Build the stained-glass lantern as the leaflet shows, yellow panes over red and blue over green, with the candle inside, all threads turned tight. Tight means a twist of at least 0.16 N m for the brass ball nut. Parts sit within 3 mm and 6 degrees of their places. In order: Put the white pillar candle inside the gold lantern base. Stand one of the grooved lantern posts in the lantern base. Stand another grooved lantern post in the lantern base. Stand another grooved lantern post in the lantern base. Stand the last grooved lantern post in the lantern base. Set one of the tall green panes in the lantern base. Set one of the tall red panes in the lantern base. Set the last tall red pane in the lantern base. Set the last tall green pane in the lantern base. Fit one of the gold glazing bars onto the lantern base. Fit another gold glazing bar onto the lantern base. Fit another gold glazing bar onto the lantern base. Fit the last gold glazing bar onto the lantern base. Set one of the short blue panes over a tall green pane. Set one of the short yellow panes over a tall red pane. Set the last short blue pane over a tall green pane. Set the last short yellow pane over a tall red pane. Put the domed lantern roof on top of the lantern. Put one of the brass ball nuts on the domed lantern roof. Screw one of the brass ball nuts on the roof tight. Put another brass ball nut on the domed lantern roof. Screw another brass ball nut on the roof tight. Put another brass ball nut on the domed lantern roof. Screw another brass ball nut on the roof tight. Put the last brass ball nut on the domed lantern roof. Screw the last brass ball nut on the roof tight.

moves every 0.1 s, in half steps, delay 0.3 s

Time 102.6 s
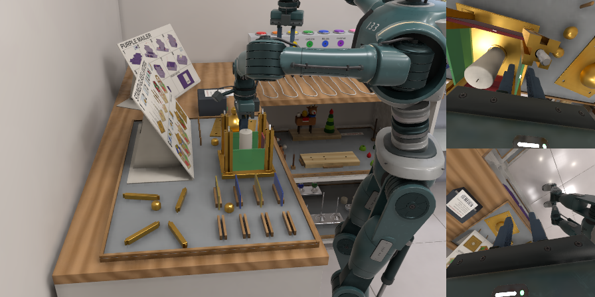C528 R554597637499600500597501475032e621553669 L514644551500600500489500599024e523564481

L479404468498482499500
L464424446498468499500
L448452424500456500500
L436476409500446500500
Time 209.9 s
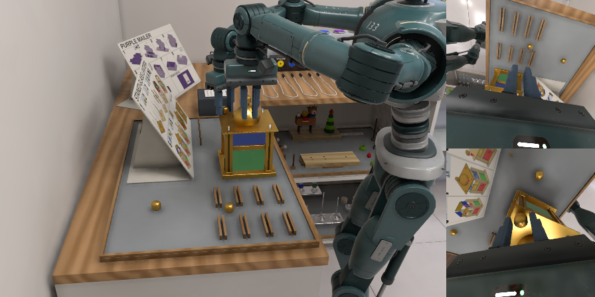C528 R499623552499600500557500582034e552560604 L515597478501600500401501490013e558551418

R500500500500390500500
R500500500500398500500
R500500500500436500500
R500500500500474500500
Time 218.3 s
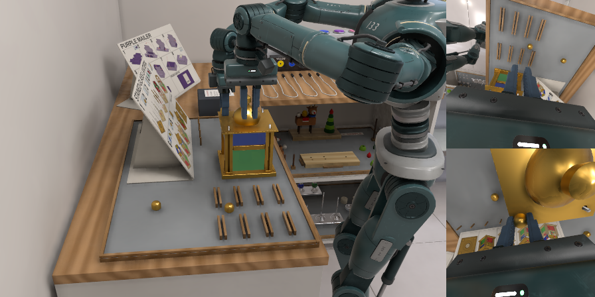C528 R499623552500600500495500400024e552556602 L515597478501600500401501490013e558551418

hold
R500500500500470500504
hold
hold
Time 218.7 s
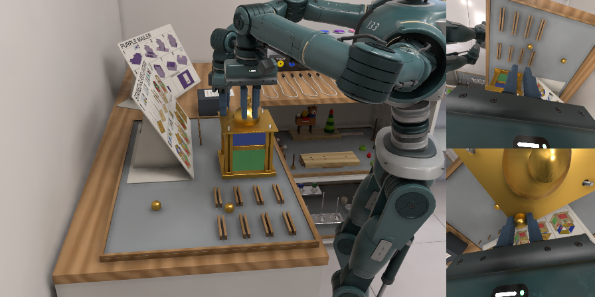C528 R499623552500600500488500401024e552555602 L515597478501600500401501490013e558551418

R500500500500520500500
R500500500500538500500
R500500500500530500500
R500500500500512500500
hold
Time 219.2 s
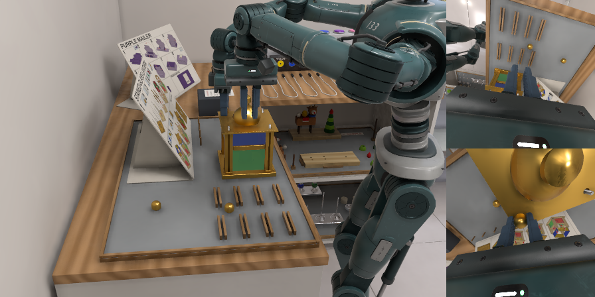C528 R499623552500600500485500401024e552555602 L515597478501600500401501490013e558551418

hold
R498500499500514500500
R498500499500524500500
R498500499500518500500
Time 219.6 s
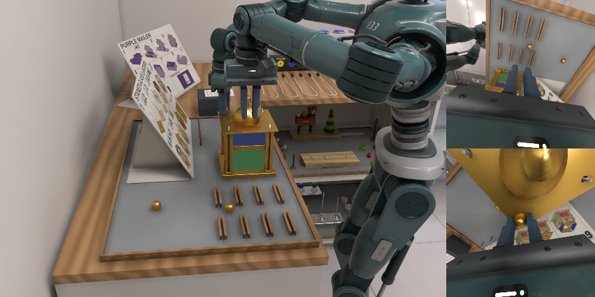C528 R499623552500600500472500404023e552555602 L515597478501600500401501490013e558551418

hold
hold
R500500500500512500500
R500500500500522500500
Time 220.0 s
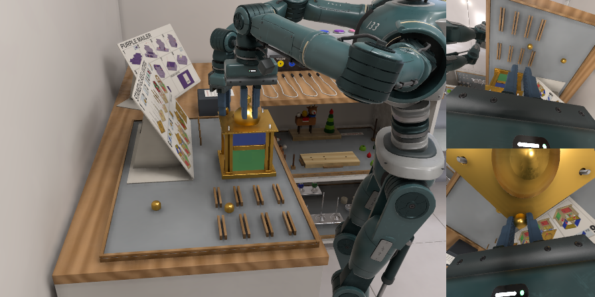C528 R499623552500600500462500407023e552555602 L515597478501600500401501490013e558551418

R500500500500518500500
hold
hold
R500500500500502500513
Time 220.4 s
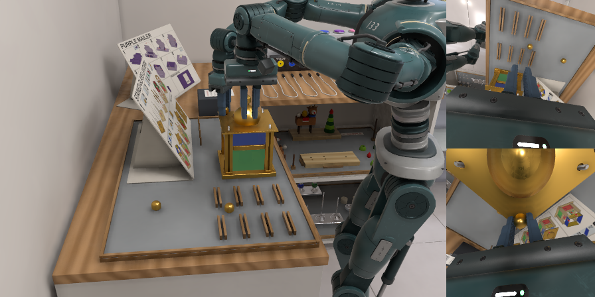C528 R499623552500600500454500411023e552554602 L515597478501600500401501490013e558551418

hold
hold
hold
R500498500
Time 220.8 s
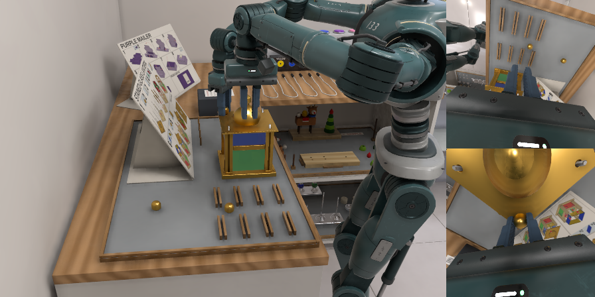C528 R499623552500600500453500412029e552554602 L515597478501600500401501490013e558551418

R500484500
R500466500
R501446506500492500500
R502438514500482500500
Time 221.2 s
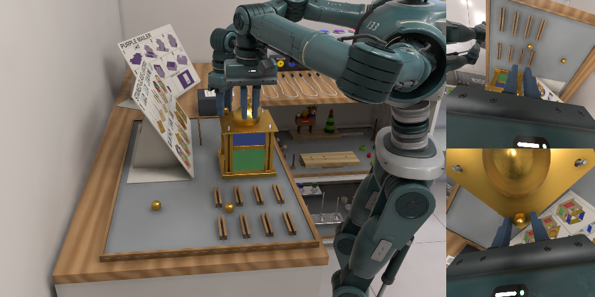C528 R499623552500600500452500412036e552554602 L515597478501600500401501490013e558551418

R504456531500466500500
R505484545500448500500
R508516555500428500500
R507540556500412500500
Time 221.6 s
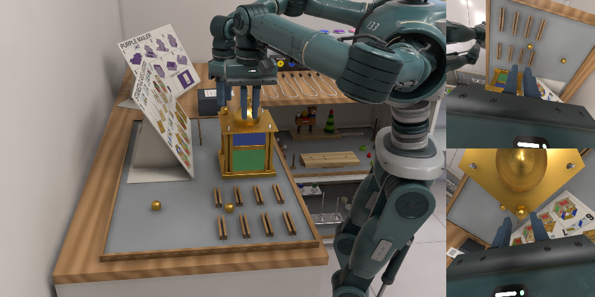C528 R499612554500600500460500408036e554548605 L515597478501600500401501490013e558551418

R507562553500402500500
R506576548500398500500
R506590538500408500500
R505596529500426500500
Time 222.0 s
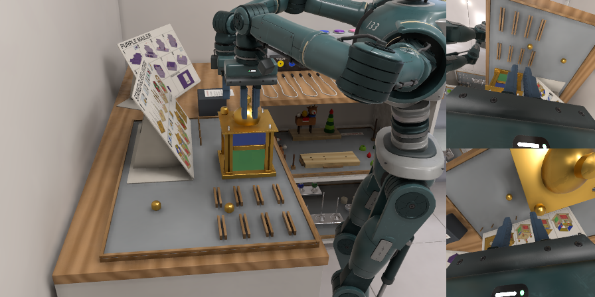C528 R501616565499600500515500401036e556553616 L515597478501600500401501490013e558551418

R502596520500454500500
R500588510500478500500
R500570503500492500500
R500548500
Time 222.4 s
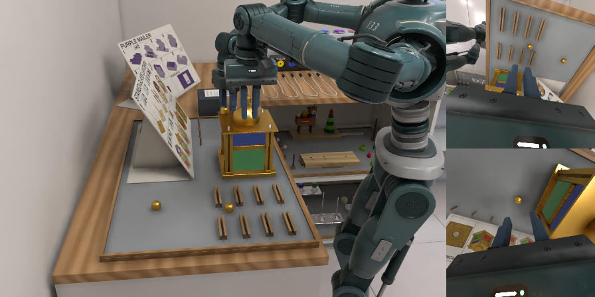C528 R502633572500600500566500425036e556561620 L515597478501600500401501490013e558551418

R500524500500500500500
hold
hold
hold
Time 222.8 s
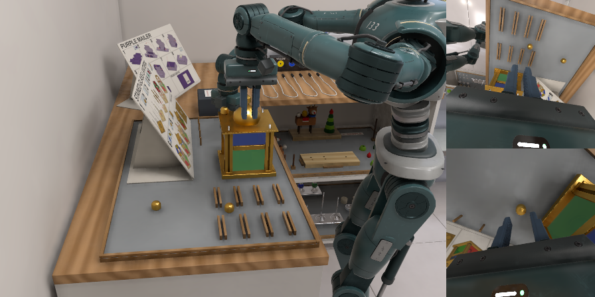C528 R502649574500600500573500432036e556571619 L515597478501600500401501490013e558551418

R500510500
R500522500
R500538500
R498544499
R501540498
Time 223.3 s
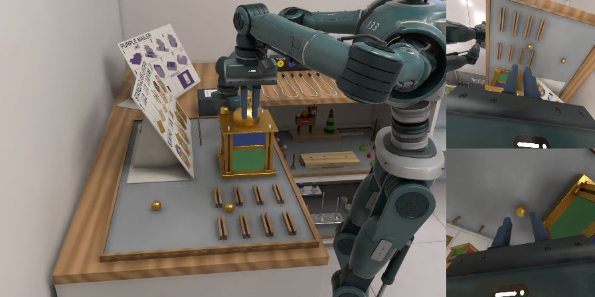C528 R502650574500600500573500432036e556571619 L515597478501600500401501490013e558551418

R500528500502500501500
R500516500
hold
hold
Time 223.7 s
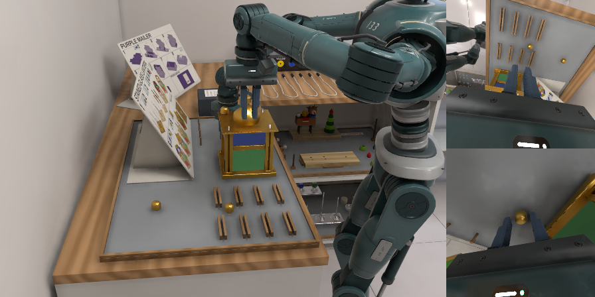C528 R502658573500600500573500432036e555576617 L515597478501600500401501490013e558551418

hold
R500498500500500500483
hold
R500500500
hold
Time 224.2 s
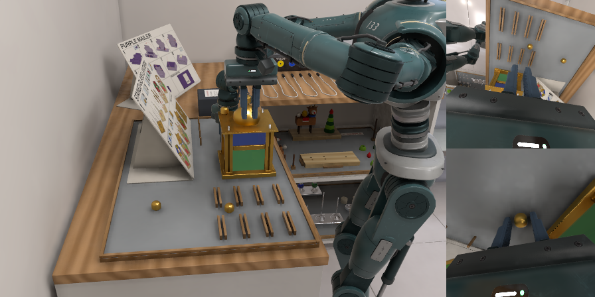C528 R502661574500600501573501432036e555577616 L515597478501600500401501490013e558551418

hold
R500500500500500500493
R500494500500500500504
R500484500
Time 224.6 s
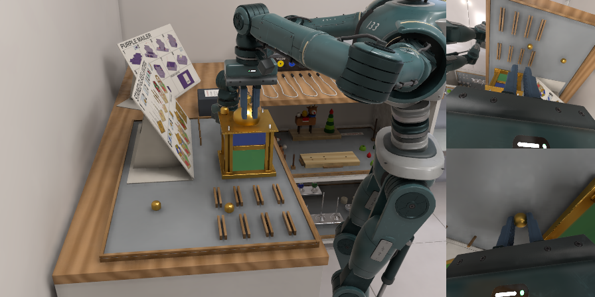C528 R502660574500600501573501432024e555577616 L515597478501600500401501490013e558551418

R500464500
R499440502
R499424502
R500420500
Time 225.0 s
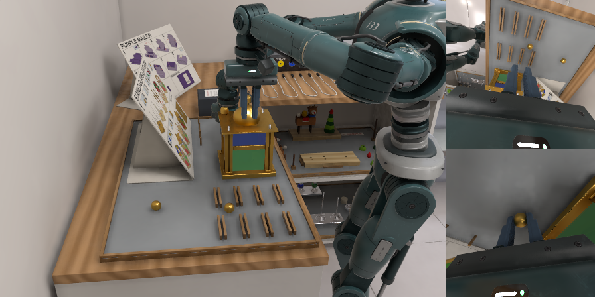C528 R502659573500600501573501432023e555576617 L515597478501600500401501490013e558551418

R501434498
R500454500
R499476502
R500490500
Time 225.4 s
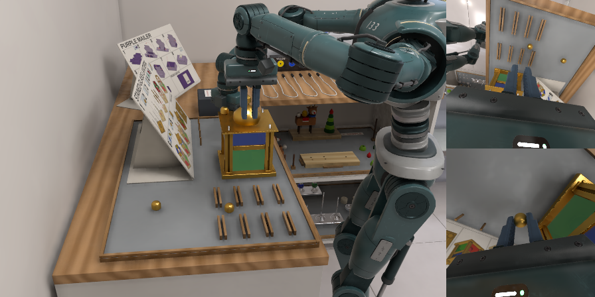C528 R502642573499600500573501432023e556566620 L515597478501600500401501490013e558551418

hold
hold
hold
R507486495500486500500e502484501
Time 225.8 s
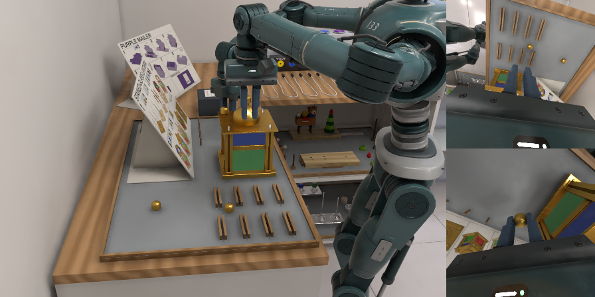C528 R502638574500600500573500432023e556565621 L515597478501600500401501490013e558551418

R516466490500468500500
R529434479500444500500
R543410468498420499500
R555400459500404500500
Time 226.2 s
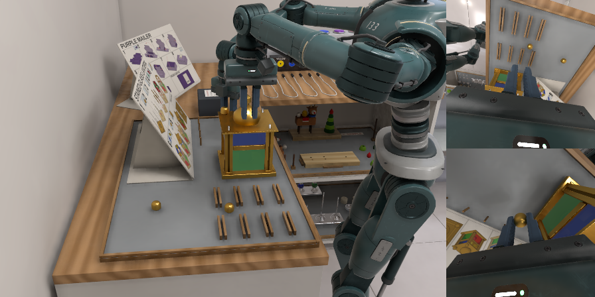C528 R503636573500600500578501437023e556563621 L515597478501600500401501490013e558551418

R564408454501398498500
R569432450501404498500
R568460452500416497500
R560498458500434497500
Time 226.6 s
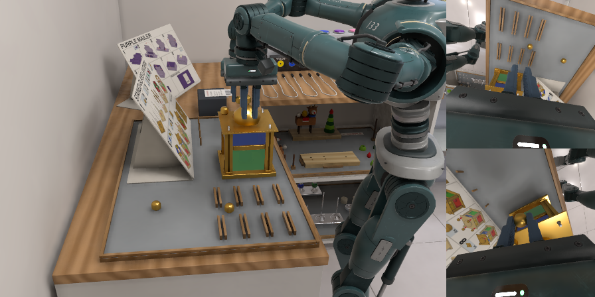C528 R514615564499600500600501502023e559552623 L515597478501600500401501490013e558551418

R546528467498454499500
R525542481500476500500
R508540493500492500500e495512493
R501526498
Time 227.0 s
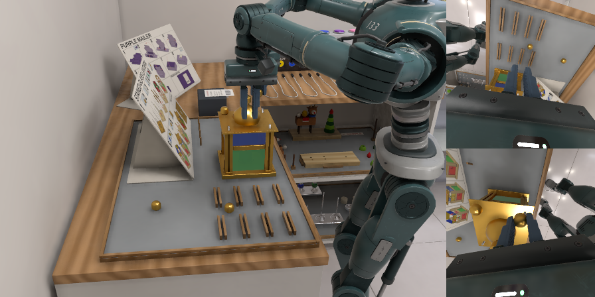C528 R527613555499600500587501550023e558551622 L515597478501600500401501490013e558551418

hold
R499500502500500500500
hold
hold
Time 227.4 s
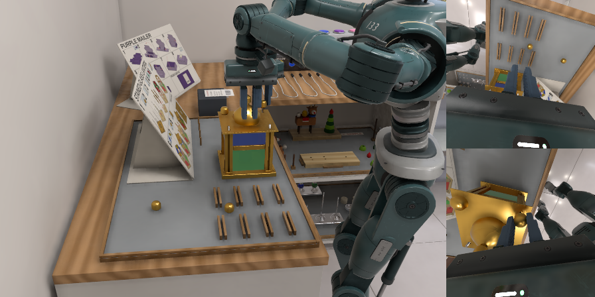C528 R528619554499600500585500553023e558553621 L515597478501600500401501490013e558551418

hold
R500500500
R500502500
R500504500
R500508500
R500510500
R500510500
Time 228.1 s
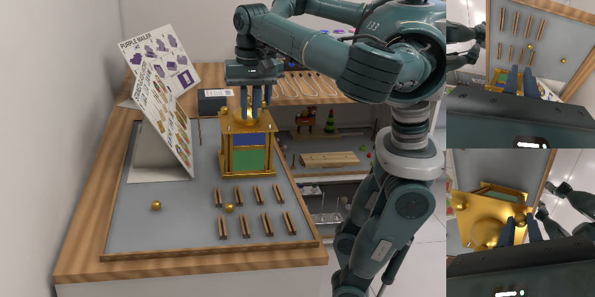C528 R528619555499600500585500553023e558553621 L515597478501600500401501490013e558551418

R500510500
R500510500
R500508500
hold
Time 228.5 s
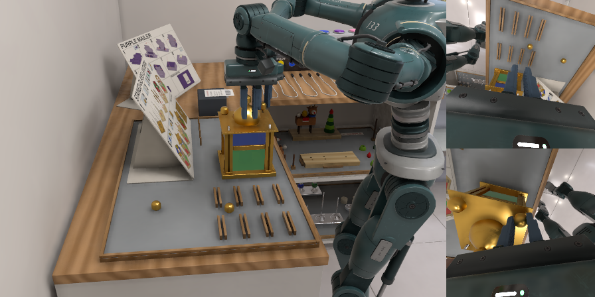C528 R528621555499600500585500553023e557554621 L515597478501600500401501490013e558551418

hold
R498502499500546500500
R498502499500592500500
R498502499500612500500
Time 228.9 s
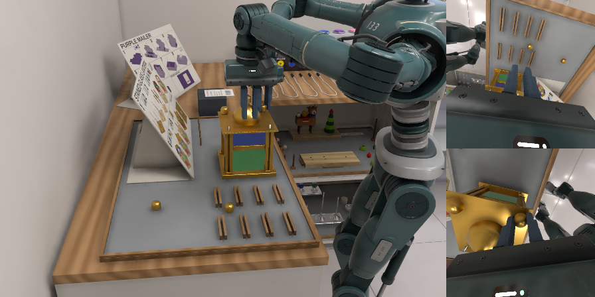C528 R528622555500600500585500553023e557555621 L515597478501600500401501490013e558551418

R497502500500614500500
R497502500500616500500
R497502500500616500500e502482497
R497502500500616500500
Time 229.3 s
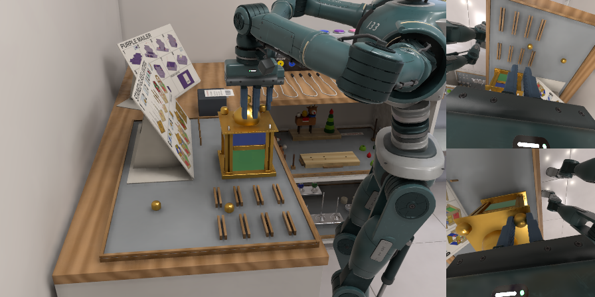C528 R528622555500600500600500493023e557554621 L515597478501600500401501490013e558551418

R497502500502614501500
R497502500502616501500
R496502502502616501500
R496502502502616501500
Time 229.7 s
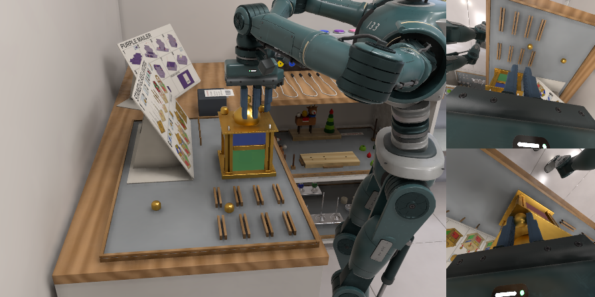C528 R528622554500600500562500422023e558550620 L515597478501600500401501490013e558551418

R496502502502614501500
R496502502502614501500e503478492
R496502502502616501500
R498502503502616501500
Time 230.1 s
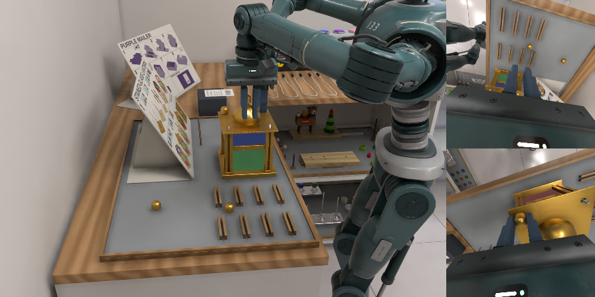C528 R528622554500600500494500400023e558548620 L515597478501600500401501490013e558551418

R496502505503616500500
R496502505503616500500
R496502505502608501500
R496502505502568501500
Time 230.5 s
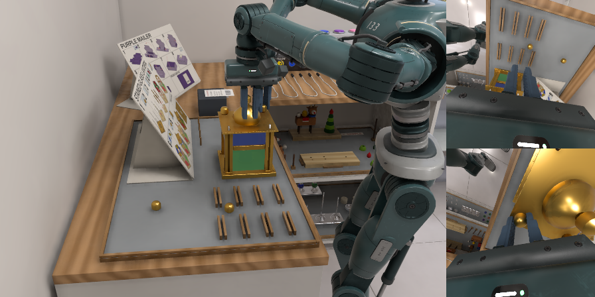C528 R528622554500600499416499446023e559543618 L515597478501600500401501490013e558551418

R496502505503526500500
hold
R496502505502502501500
hold
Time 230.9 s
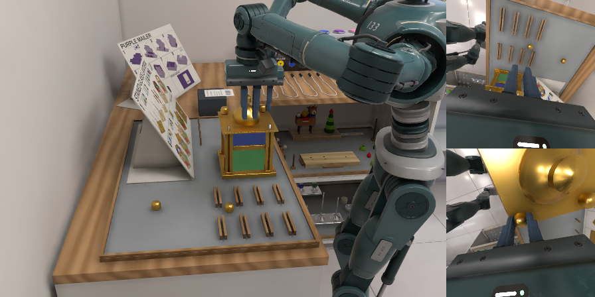C528 R528622554500600499400500503023e559541616 L515597478501600500401501490013e558551418

hold
R499500502500500500500
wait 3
R500500500
hold
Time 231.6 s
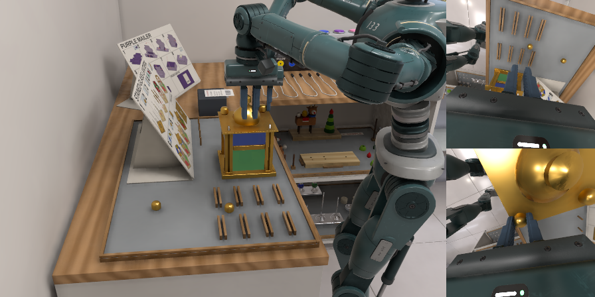C528 R528622554500600499400500504023e559541616 L515597478501600500401501490013e558551418

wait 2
R500500500500492500510
R499502502500456500500
R498502503500416500500
R498502503500394500500
R500500500500390500500
R501500498500390500500
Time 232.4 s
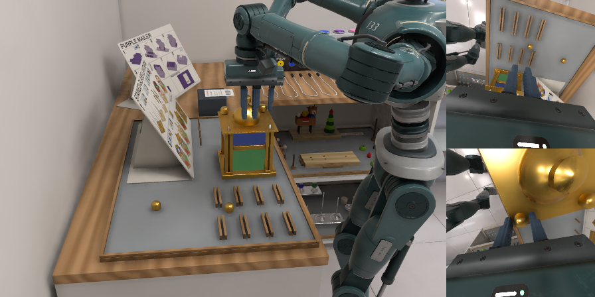C528 R528622554500600500401500483033e559543617 L515597478501600500401501490013e558551418

R501500498500390500500
R500500500500390500500
R500500500500390500500
R500500500500390500500e499510504
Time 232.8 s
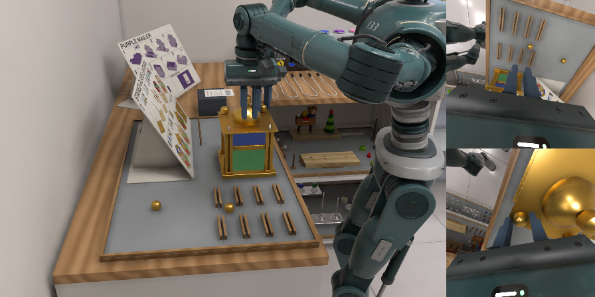C528 R528622555500600500443500418033e558547619 L515597478501600500401501490013e558551418

R500500500498390499500
R500500500498390499500
R500500500500390500500
R501500498500390500500
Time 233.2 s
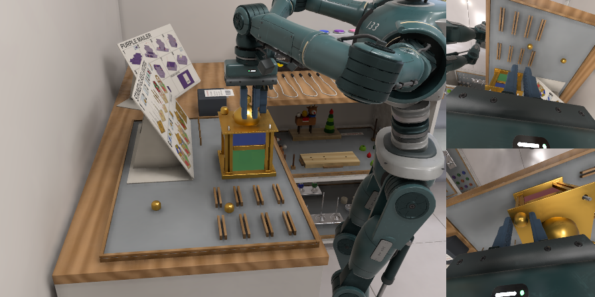C528 R528622555500600500520500402033e558550620 L515597478501600500401501490013e558551418

R501500498500390500500e499508502
R498500499498392499500
R500502500498390499500
R500502500500390500500
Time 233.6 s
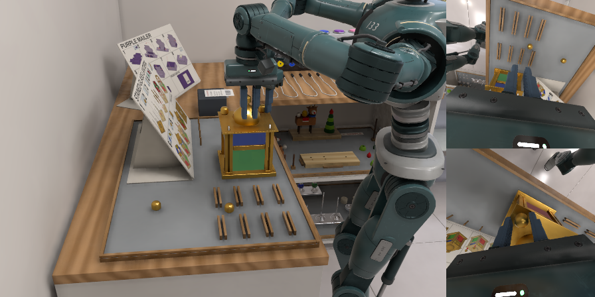C528 R528622555500600500579500439033e557553621 L515597478501600500401501490013e558551418

R500500500500390500500
R500500500500390500500
R500500500498390499500e500506503
R500498500498390499500
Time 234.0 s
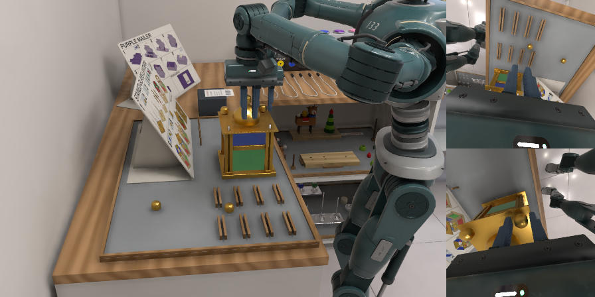C528 R528622555500600500597500524033e557556621 L515597478501600500401501490013e558551418

R500498500500390500500
R500500500500390500500
R500502500500390500500
R500500500500392500500
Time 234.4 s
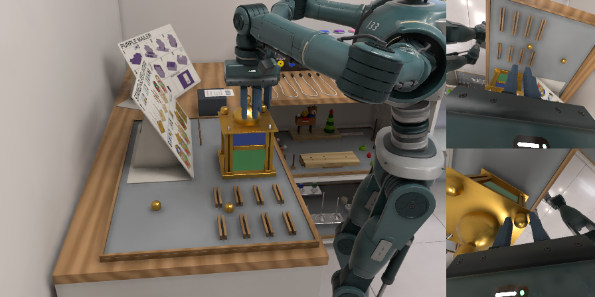C528 R528622555500600500559500581033e557557622 L515597478501600500401501490013e558551418

R500500500498390499500e500502500
R500500500498390499500
R500500500500398500500
R500500500500434500500
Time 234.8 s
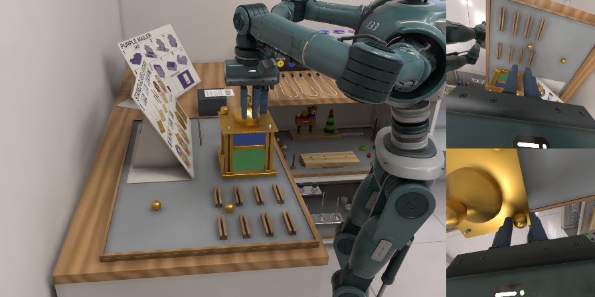C528 R528622555500600500473500596033e557559622 L515597478501600500401501490013e558551418

hold
hold
hold
R500500500500544500486
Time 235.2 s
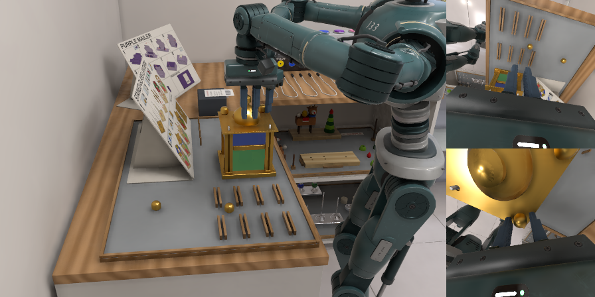C528 R528622555500600500425500566033e557560622 L515597478501600500401501490013e558551418

R500500500500590500500
R500500500502610501500
R499500502502610501500
R499500502500610500500e501484498
